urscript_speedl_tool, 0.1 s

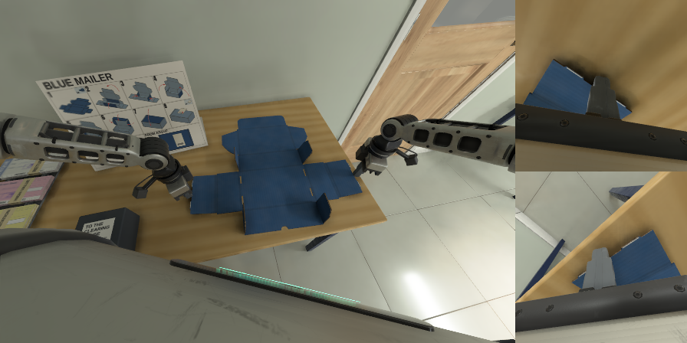R 356 512 338, -4 100 0, -30 -1 -95, 0. L -231 514 255, 4 100 0, -55 2 84, 0. Base. Head 12 56. Camera 535, 0 83 56, 100 0 0

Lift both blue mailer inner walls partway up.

speedl(in_tool([-0.015, 0.000, -0.038, -0.34, -0.59, 0.02]), a=5) # right
rq_move(255) # right
speedl(in_tool([-0.012, -0.011, -0.040, 0.31, -0.60, -0.01]), a=5) # left
rq_move(255) # left
set_base([0.000, 0.000, 0.00])
set_head([0.00, 0.00])
